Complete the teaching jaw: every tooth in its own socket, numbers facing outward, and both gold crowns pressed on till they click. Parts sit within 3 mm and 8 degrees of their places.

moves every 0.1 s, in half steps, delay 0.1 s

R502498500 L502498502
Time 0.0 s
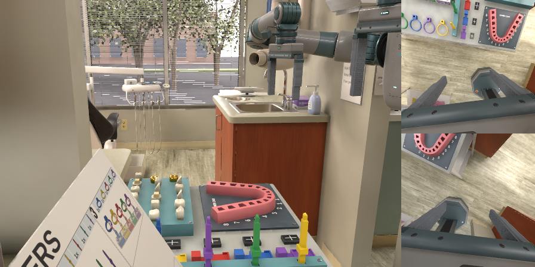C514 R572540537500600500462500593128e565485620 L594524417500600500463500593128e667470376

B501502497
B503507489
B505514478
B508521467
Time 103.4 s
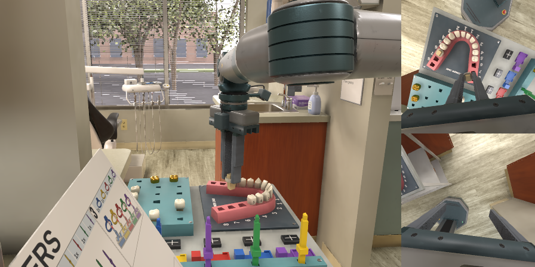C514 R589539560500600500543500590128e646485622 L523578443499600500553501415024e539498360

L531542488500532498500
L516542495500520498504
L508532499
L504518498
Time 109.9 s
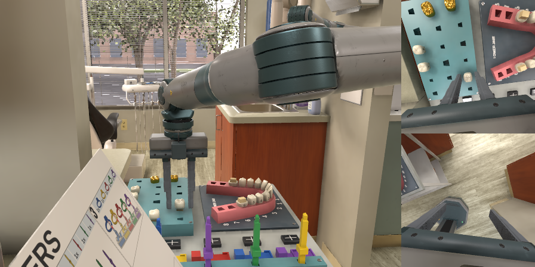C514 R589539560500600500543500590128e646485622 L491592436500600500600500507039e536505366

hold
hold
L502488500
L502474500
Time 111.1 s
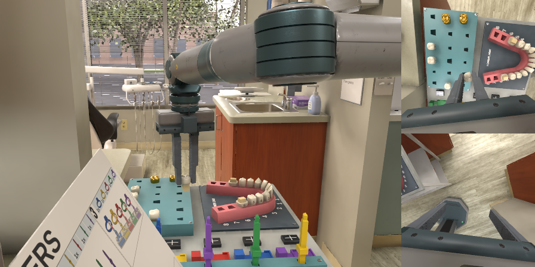C514 R589539560500600500543500590128e646485622 L495578442499600500594500534024e535499367

L548496563500450498500
L550498564500450500500
L550498564500450500500e481496549
L550498564500450500500
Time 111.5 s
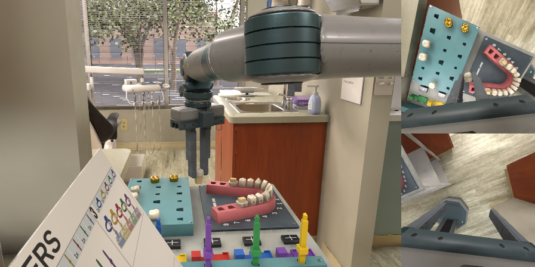C514 R589540560500600500543500590128e646485622 L503577453500600500580500560024e533499372

L548496563500450498500
L548498561500450498500
L548498561500452498500
L550500562500452500500
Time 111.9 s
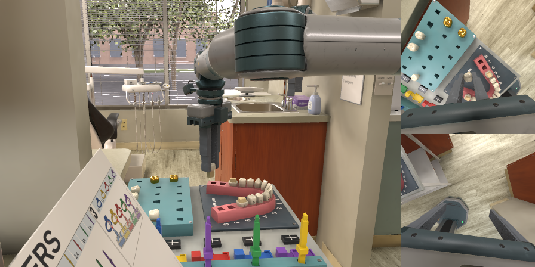C514 R589539561500600500543500590128e646485622 L510577463500600500560500580024e530498380

L544506557500450500500
L539514551500450500492
L528528536502456500500e489510537
L519540521502466500500e494518526
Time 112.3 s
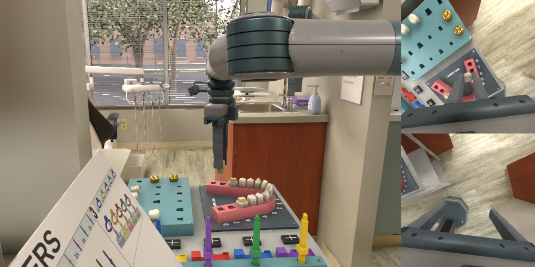C514 R589540561500600500543500590128e646485622 L517579473500600499535500594023e527499388

L511542509502478500504
L506536502
L502522500
L502510498500498500500
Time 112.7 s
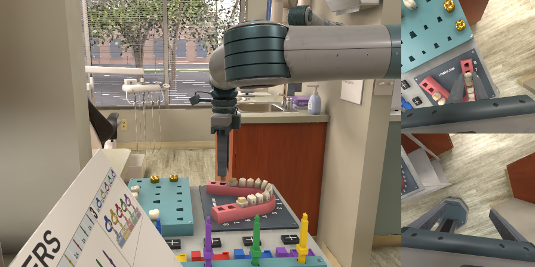C514 R589539561500600500543500590128e646485622 L519586475500600500523500597023e527502391

hold
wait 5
L500500498
L500506498
L500510498
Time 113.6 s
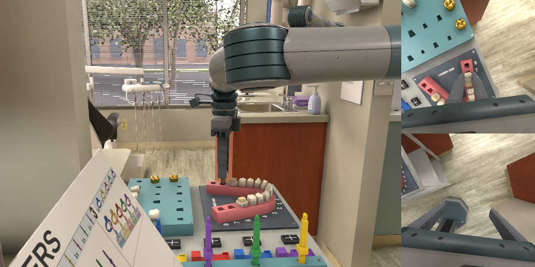C514 R589540561500600500543500590128e646485622 L519587475500600500522500598023e527503391

L502512500
L502514500
L502514500
L502514498
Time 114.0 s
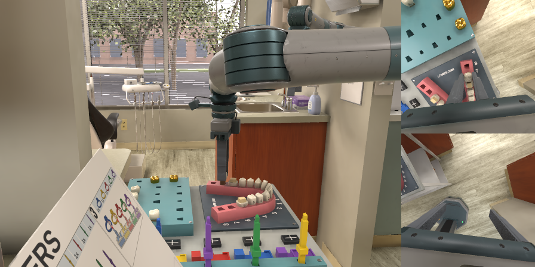C514 R589540561500600500543500590128e646485622 L518589475500600500522500598023e527504391

L502512498
L502512498
L502510498
hold
